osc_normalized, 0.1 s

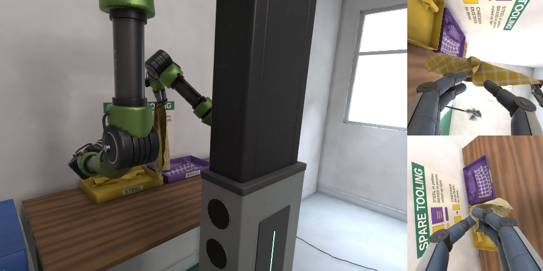R 467 -98 1262, 43 -42 -80, -86 8 -50, 0, tips 0 -4 145, 12 3 146, -12 4 148. L 460 15 1099, 30 -93 -19, 6 -18 98, 28, tips 0 23 145, 12 -22 147, -12 -22 147. Base. Camera -429 453 1344, 73 -66 -21, -66 -75 4

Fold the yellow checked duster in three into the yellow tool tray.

[0.000, 0.000, 0.000, 0.000, 0.000, 0.000, 1.00, 0.000, 0.000, 0.000, 0.000, 0.000, 0.000, 0.000, 0.000, 0.000, 0.008, -0.016, -0.004, 0.000, 0.000, 0.000, 0.57, 0.000, 0.000, 0.000, 0.000, 0.012, -0.007, 0.000, 0.012, -0.007, 0.000, 0.000, 0.000]
